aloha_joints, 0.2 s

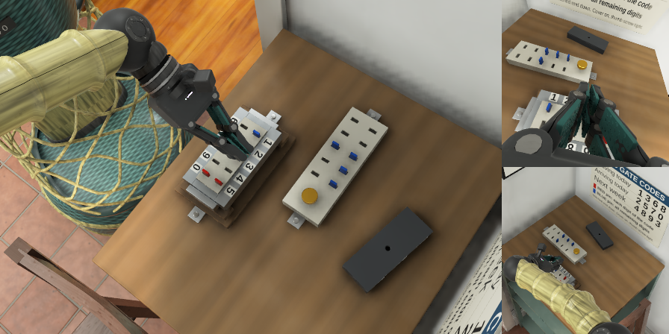R joints 117 10 67 124 53 71 112, 633 181 106, 71 18 -68, 24 -97 0, 3. Torso joints 593. Camera 954 64 858, -34 14 -93, 62 77 -11
[2.044, 0.181, 1.166, 2.158, 0.932, 1.242, 1.955, 0.02, 0.593]

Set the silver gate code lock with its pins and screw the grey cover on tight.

[2.029, 0.176, 1.154, 2.158, 0.911, 1.244, 1.967, 0.00, 0.593]
